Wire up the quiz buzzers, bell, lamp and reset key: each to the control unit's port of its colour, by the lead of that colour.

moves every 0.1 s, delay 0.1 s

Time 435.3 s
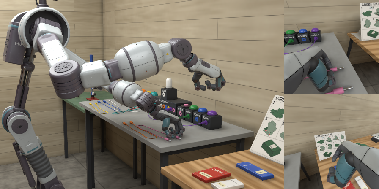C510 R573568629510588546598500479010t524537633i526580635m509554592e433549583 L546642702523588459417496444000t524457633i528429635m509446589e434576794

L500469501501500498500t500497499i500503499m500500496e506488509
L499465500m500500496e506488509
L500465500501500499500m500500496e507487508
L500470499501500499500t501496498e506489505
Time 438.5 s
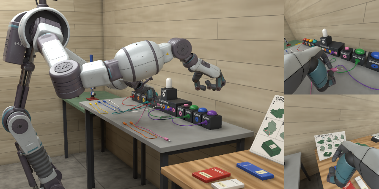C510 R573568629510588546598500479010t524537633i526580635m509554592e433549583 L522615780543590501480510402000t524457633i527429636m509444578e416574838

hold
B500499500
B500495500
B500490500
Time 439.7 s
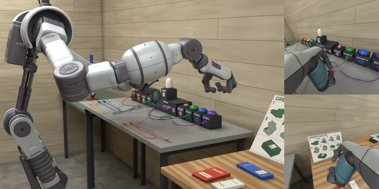C510 R582568611510588546598500479010t524537633i526580635m509554592e443549563 L531615762543590501480510402000t524457633i527429635m509444578e427574818

B500461500
B500461500
B500463500
B500464500
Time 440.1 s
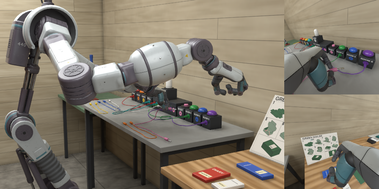C510 R590568597510588546598500479010t524537633i526580635m509554592e451549548 L539615747543590501480510402000t524457633i527429635m509444578e434574804

B500467500
B500470500
B500473500
B500477500
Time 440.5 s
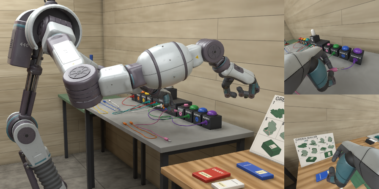C510 R596568585510588546598500479010t524537633i526580635m509554592e457549537 L545615736543590501480511402000t524457633i527429635m509444578e440574792

B500482500
B500487500
B500492500
hold
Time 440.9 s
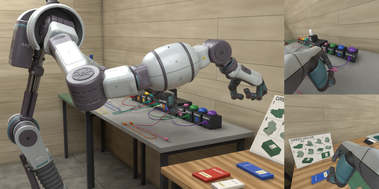C510 R599568578510588546598500479010t524537633i526580635m509554592e459549532 L548615729543590501480511403000t524457633i527429635m509444578e443574788

hold
L502494511499504499500
L505487523499508499500
L508480536498511499500t502495498
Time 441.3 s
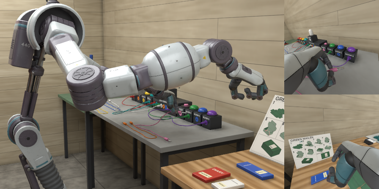C510 R599568578510588546598500479010t524537633i526580635m509554592e460549532 L549614732544590499477510403000t524457633i527429635m509444578e441572792

L508478544497512499500t502496498e477478544
L503482551498506498500t501495498e475480542
L496488554500499498500t501494498i500505498e476486533
L490499552501491500500t501493497i501506497e480495521
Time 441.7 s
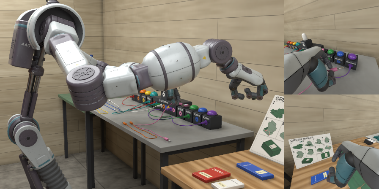C510 R599567578510588546598500479010t524537633i526580635m509554592e460549532 L551606750545589492467509406000t525457633i527429635m509444578e431564808

L487501550502485500500t501496498i501504498e485499512
L485506545503481501500t501496498e490503505
L484510541503480501500t501495498i501505497e494505501
L484511538503480502500t501494498i501506497e497506498
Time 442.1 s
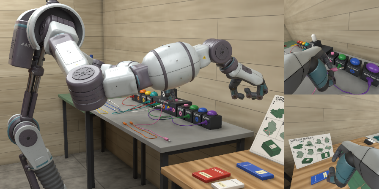C510 R599568578510588546598500479010t524537633i526580635m509554592e460549531 L545607770545589504487511401000t525457633i527429635m509444578e426565811

L484510536504480502500t501493497i501507496e499506497
L485510535504480502500t501492496i501508496e500506495
L485512534503480503500t501491496e501506495
L485511534503480503500e502505494
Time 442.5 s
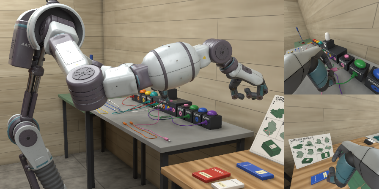C510 R599568578510588546598500479010t524537633i526580635m509554592e460549531 L539611786539590520514515402000t525457633i527430635m509444578e425567810

L485512534503480503500e503503496
L487513535502480503500e511483505
L489515536502481503500e519464511
L494515535502483502500e517470507
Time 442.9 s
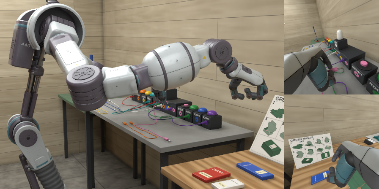C510 R599568578510588546598500479010t524537633i526580635m509554592e460549531 L533616799530591530537518409000t525456633i527429635m509444578e426566810

L498520531501487502500e511491497
L504525524500493502500
L510524519500497501500
L513523514
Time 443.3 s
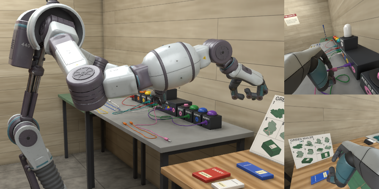C510 R600568578510588546598500479010t524537633i526580635m509554592e460549531 L531624813521590537553521418000t525456633i527429635m509444578e431559811

L511520511
L507511506
L503503501
Lt501493497i501507496
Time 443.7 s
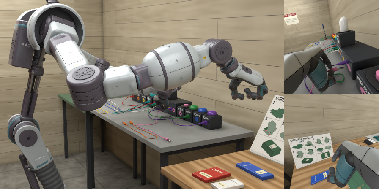C510 R600568578510588546598500479010t524537633i526580635m509554592e460549531 L536632818521591537554521418000t525456633i527429635m509444578e434562807

Lt501496498i501505498
Lt501496499i500504499
hold
Li501504498
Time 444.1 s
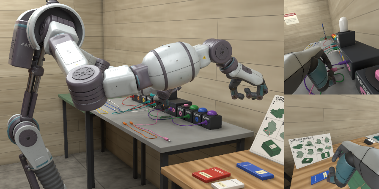C510 R599568578510588546598500479010t524537633i526580635m509554592e460549531 L536632818521591537553521418000t525457633i527429636m509444578e434562807

hold
hold
L504500502500502501500
L508501504500504501500
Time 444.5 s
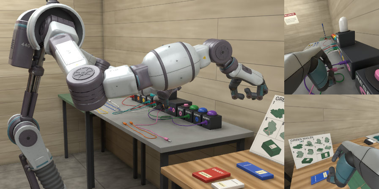C510 R599568578510588546598500479010t524537633i526580635m509554592e460549532 L536632818521591537553521418000t525457634i527429636m509444578e434562807

L509500504
L508500504500502500500
L507500503e504495500
L506500503500501500500
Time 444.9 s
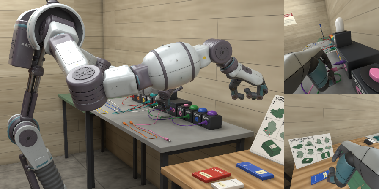C510 R600568578510588546598500479010t524537633i526580635m509554592e460549531 L539632819522591536550521416000t525457634i527429636m509444578e435561806

hold
L502500501
hold
L500500500
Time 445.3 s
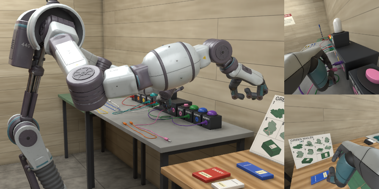C510 R599568578510588546598500479010t524537633i526580635m509554592e460549531 L541632820522591536549521416000t525457634i527429636m509444578e437560806

L500500500500500499500t501495498i501505497m500500501
L502501501501500498500t501491496i501509495m500501502
L504503502502500496500t502488494i502511493
L505504502503500495500i502511494m500500499
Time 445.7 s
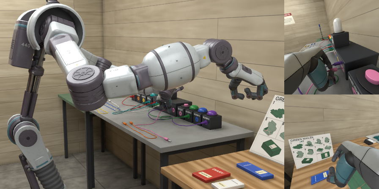C510 R599568578510588546598500479010t524537633i526580635m509554592e460549531 L542632820524590537550521416000t525457633i527430635m509445580e436560806

L505504503503500494500t502488495
L507502503503500496500t502487494i503513493
L508501504502500497500t502489495i502511494
Lt501496498i500504498
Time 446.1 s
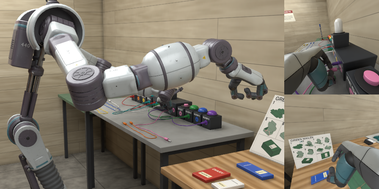C510 R599567578510588546598500479010t524537633i526580635m509554592e460549531 L544634822530587540551521417000t525456633i528429635m509444579e437562805

Lt500501500i499500500m500500501
L502500502i500499500
Lt501501500
Lt501501500i500499500
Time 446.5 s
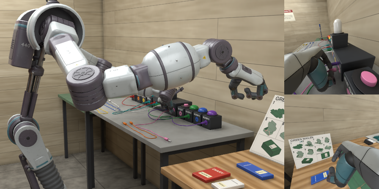C510 R599568578510588546598500479010t524537633i526580635m509554592e460549531 L545634822530586540551521417001t524458633i527428635m509444579e437562804

Lt501503500i500497500
L500500500t500508500i499491500m500501504
Lt499506500m500501508
Lt499502500i499496500m500501509
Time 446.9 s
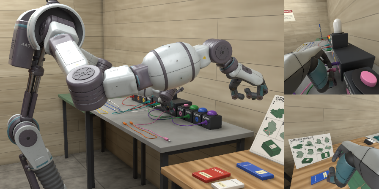C510 R599568578510588546598500479010t524537633i526580635m509554592e460549531 L545634822530586540551521417009t525463633i526422635m509445582e437562804

L499500500m500500507
L495501498m500500505
L491502497m500500503
L489502496m500500502
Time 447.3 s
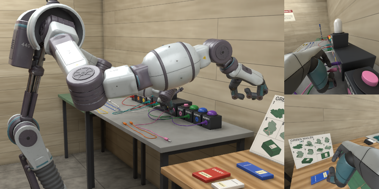C510 R600568578510588546598500479010t524537633i526580635m509554592e460549531 L544634822530586540551521417010t524463633i526420635m509446591e436562805

L490501496
L493501498
hold
hold
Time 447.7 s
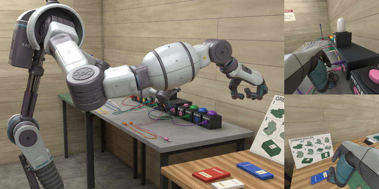C510 R599568578510588546598500479010t524537633i526580635m509554592e460549532 L540635820530586540551521417010t524463633i526420635m509446592e433563807

Lt500499500i500502500
Lt500496500i501505500
Li501505500
Lt500497500i501505500
Lt500498500i500505500
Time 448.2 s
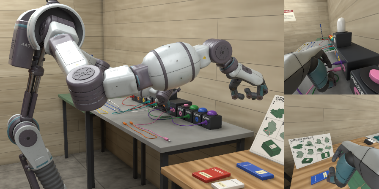C510 R599568578510588546598500479010t524537633i526580635m509554592e460549531 L540635820530586540551521417005t524460633i527424635m509446592e433563807

Lt500497500i500505500
Lt500497500i500505500
Lt500496500i501505500
Lt500496500i501505500
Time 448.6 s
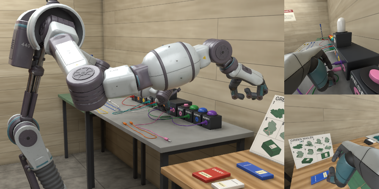C510 R600568578510588546598500479010t524537633i526580635m509554592e460549531 L540635820530586540551521417000t524457633i527430636m509446592e433563807

Lt500496500i501505499
L501500500t500495500i500502500
L504500502t500495499i500500499
L508500504t501496497i501505497e507495497
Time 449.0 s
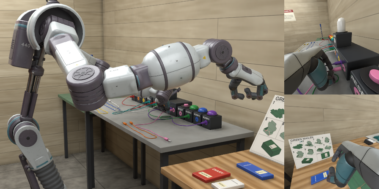C510 R599568578510588546598500479010t524537633i526580635m509554592e460549531 L540635820530586540551521417000t524454634i528433636m509446592e434563806

L510500506m500500498
L512500507t502497498
L515500507m500500498
L515500507t503496499i501507497m500500498
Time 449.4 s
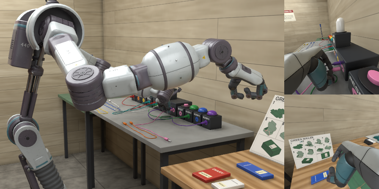C510 R599567578510588546598500479010t524537633i526580635m509554592e460549531 L542635822530586541552521417000t521453632i528433636m509446591e436562805

L514500507t504495499m500500498
hold
Lt504494499i502508496m500500499
hold
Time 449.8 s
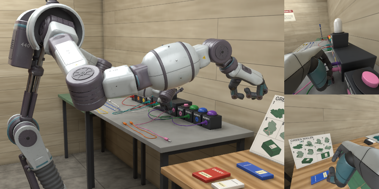C510 R599567578510588546598500479010t524537633i526580635m509554592e460549532 L544634823530586541552521417000t521453632i527433636m509446589e437562804

Lt504493498i502509495m500500499
hold
Lt504492497i502511494m500500498
L503501502
L500501500
L500501500t503490496i500512493
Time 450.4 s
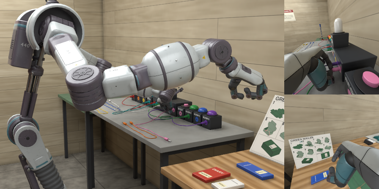C510 R599567578510588546598500479010t524537633i526580635m509554592e460549531 L544634822530586541552521417000t522453632i529433637m509446586e436562805

Lt503490496i500512493
Lt503495497i501506495m500500501
Lt502504500i500495498m500500503
Lt502510502i499488499
